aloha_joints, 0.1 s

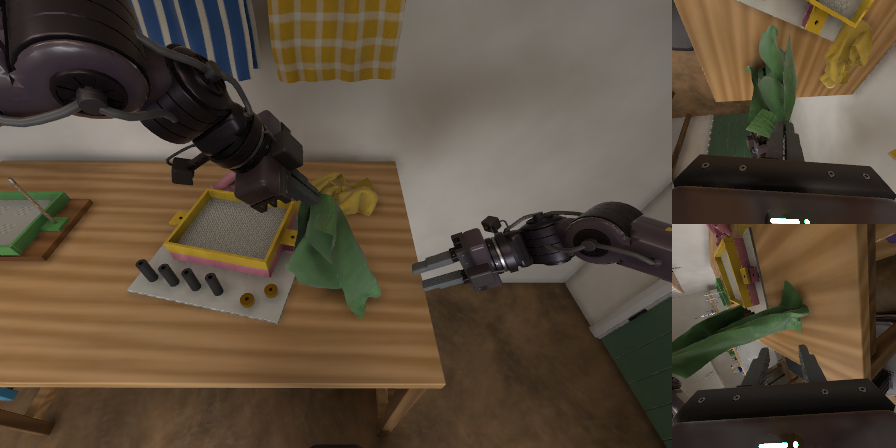R joints 95 75 -115 109 -32 40 -33, 442 -168 119, 1 84 -54, -18 -53 -83, 40. L joints 122 48 -96 120 -60 17 83, 462 38 306, 28 -49 -82, 96 8 28, 2. Torso joints 686. Base. Head 0 47. Camera 135 -1 597, 68 0 -73, 0 -100 0
[2.126, 0.846, -1.669, 2.095, -1.046, 0.303, 1.451, 0.02, 1.663, 1.302, -2.006, 1.900, -0.565, 0.703, -0.580, 0.37, 0.686, 0.000, 0.000, 0.000, -0.001, 0.820]

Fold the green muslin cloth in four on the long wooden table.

[2.119, 0.858, -1.671, 2.092, -1.038, 0.297, 1.435, 0.00, 1.688, 1.281, -1.985, 1.938, -0.645, 0.620, -0.449, 0.37, 0.686, 0.000, 0.000, 0.000, -0.001, 0.820]
